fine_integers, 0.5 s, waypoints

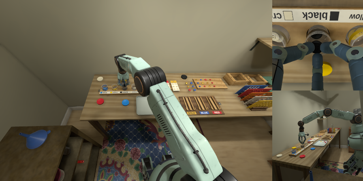R 636 235 80, 5 1 -100, 57 82 4, 11, tips 0 -14 145, 12 7 145, -11 6 145. Base. Camera 48 201 734, 61 -7 -79, -12 -99 0
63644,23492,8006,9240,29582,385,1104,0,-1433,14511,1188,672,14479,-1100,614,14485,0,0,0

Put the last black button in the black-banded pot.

63816,23591,7764,9229,29538,505,0,0,-1112,14337,711,432,14210,-674,373,14213,-1,0,0
